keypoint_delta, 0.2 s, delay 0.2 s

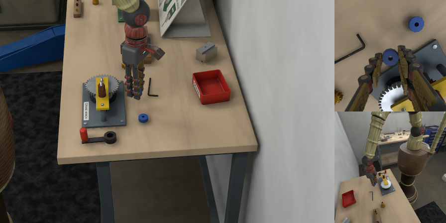R -88 1113 1374, -2 100 0, -47 -1 -88, 29. Camera 1181, 1 66 75, 100 -1 0

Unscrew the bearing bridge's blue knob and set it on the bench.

R513529496503501487501501511
